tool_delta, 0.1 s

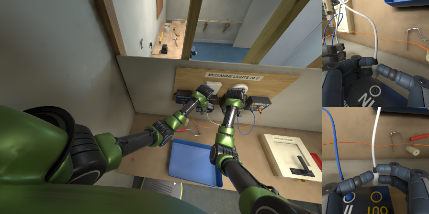R 489 669 421, 1 100 8, -100 0 5, 4, tips 0 -11 127, 12 9 129, -12 11 130. L 345 667 437, 64 76 -4, -75 64 18, 4, tips 0 11 126, 12 -10 129, -12 -10 130. Base. Camera 1022, 0 81 58, 100 0 0

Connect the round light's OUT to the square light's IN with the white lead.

R498500500500500500496t500515490i500488493m500486492 L500500500500500500496t500486491i500512493m500514492 B500500500
